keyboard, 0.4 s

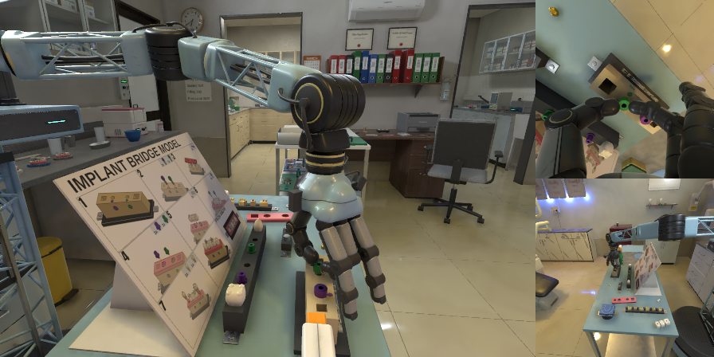R 87 294 432, 0 100 0, 55 0 -84, 12, tips 0 -20 157, 30 97 175, 0 16 160, -30 95 176. Camera 1224, 0 29 96, 100 1 0

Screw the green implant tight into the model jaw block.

> w1 q5 z4 thumb 0 -3 1 index 0 1 -1 middle 0 6 1 ring 0 1 0
